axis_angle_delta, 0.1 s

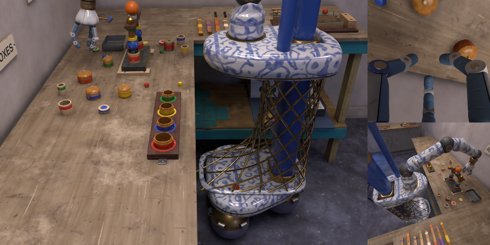R 713 1 948, 18 12 -98, 12 98 14, 41, tips 0 -29 146, 25 14 146, -25 14 146. Base. Camera 271 1449 1517, 3 -83 -55, -100 -2 -2

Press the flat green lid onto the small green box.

position: 0.9 -5.2 -1.0; rotation: 0.09 -0.23 0.97 2.1; gripper: 4.2; thumb: 0.0 0.0 0.0; index: 0.0 0.0 0.0; middle: 0.0 0.0 0.0
base: 0.0 0.0 0.0
